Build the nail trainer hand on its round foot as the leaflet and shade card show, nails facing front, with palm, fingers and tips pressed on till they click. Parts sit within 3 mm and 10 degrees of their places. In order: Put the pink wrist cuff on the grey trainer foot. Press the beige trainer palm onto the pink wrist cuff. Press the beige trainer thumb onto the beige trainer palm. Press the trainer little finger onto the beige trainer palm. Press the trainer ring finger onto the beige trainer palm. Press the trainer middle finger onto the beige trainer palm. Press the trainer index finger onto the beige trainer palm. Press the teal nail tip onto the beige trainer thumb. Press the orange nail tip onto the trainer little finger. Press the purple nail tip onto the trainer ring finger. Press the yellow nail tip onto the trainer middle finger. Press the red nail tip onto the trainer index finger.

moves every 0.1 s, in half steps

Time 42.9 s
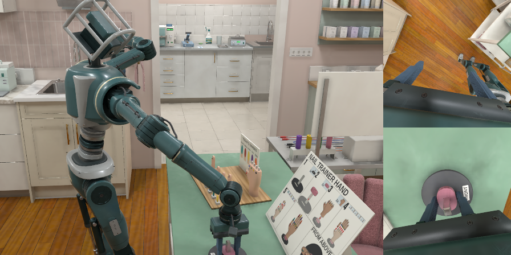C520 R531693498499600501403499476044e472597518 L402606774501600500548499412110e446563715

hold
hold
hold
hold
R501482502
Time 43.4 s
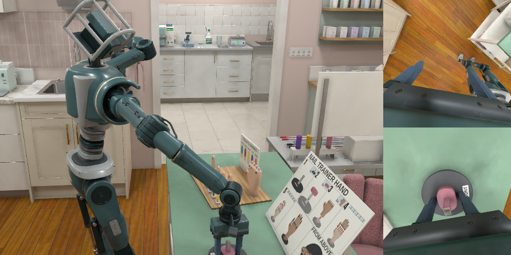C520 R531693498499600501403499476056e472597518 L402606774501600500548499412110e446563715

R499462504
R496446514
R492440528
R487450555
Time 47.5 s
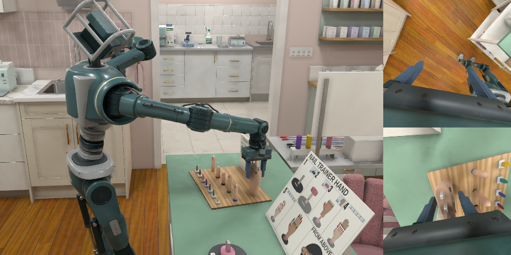C520 R567677600499600500404499472049e509599559 L402606774501600500548499412110e446563715

R500500500500500500460
R500500500500500500460
R500500500500500500465
hold
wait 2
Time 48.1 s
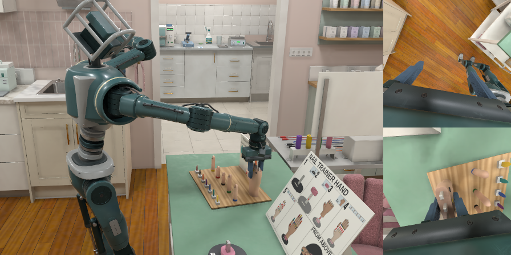C520 R567677600499600500404500472030e509599559 L402606774501600500548499412110e446563715

R500482500
R499462498
R497442492
R496436482
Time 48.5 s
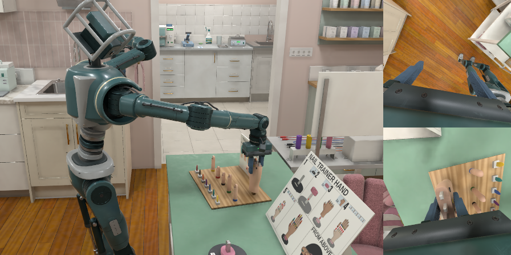C520 R567669600499600500404500472030e508597557 L402606774501600500548499412110e446563715

R493450454
R488470428500502500500
R483488406
R481496399
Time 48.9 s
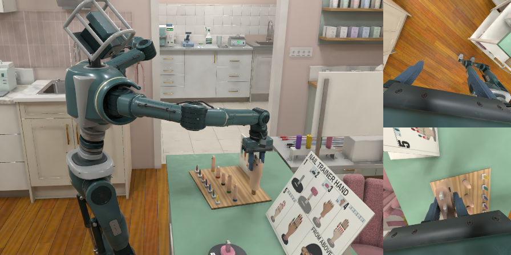C520 R565662585500600500404500473030e502594545 L402606774501600500548499412110e446563715

R476494396500502500500
R470490398
R466488400
R464488400
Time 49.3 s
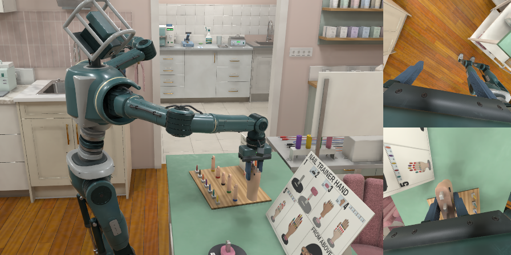C520 R559661565500600500404500474030e491594531 L402606774501600500548499412110e446563715

R462488401500502500500
R459488402
R457486403499502503500
R457486403499502503500
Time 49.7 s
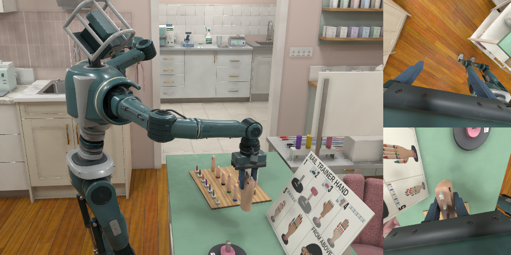C520 R549657541500600500403500475030e477594521 L402606774501600500548499412110e446563715

R459486404500502500500
R457484403e444508470 Le500498500
R457478403500502500500
R460476406
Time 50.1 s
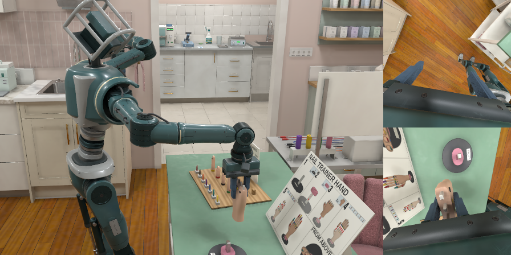C520 R540654519500600501403500476030e465595514 L402606774501600500548499412110e446563715

R461476408498502501500
R464480413
R473500431
R480522452
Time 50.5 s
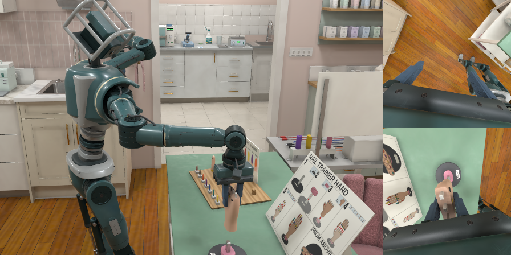C520 R532651501500600500403500477030e458595512 L402606774501600500548499412110e446563715

R490534476e497508499
R497536491500502500500
R500522500
hold
